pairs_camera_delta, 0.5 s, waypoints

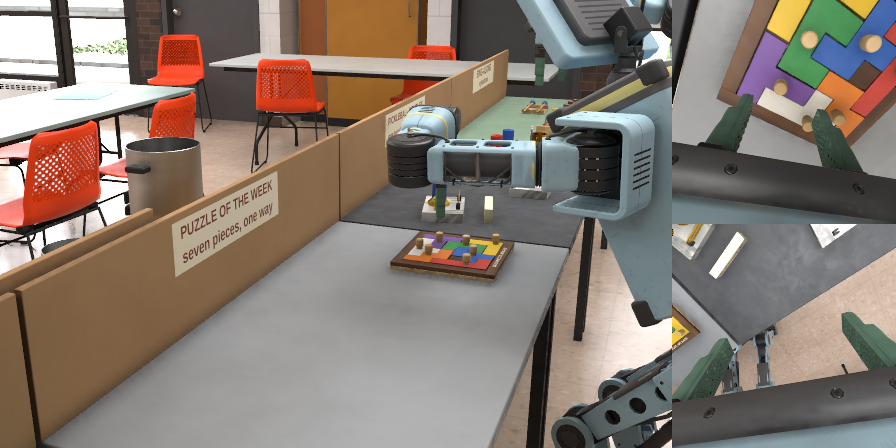R 570 -385 2141, 1 95 31, 68 -23 69, 110. L 247 -38 1917, 1 95 30, -10 30 -95, 61. Base. Camera 661, -1 -95 -31

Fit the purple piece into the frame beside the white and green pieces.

R: position x=+0 y=+0 z=+0 | L: position x=-18 y=-26 z=-36 rotation rx=-0.1 ry=+0.0 rz=-0.1 grip=-1 | base forward=+0 left=+0 turn_left=+0.0
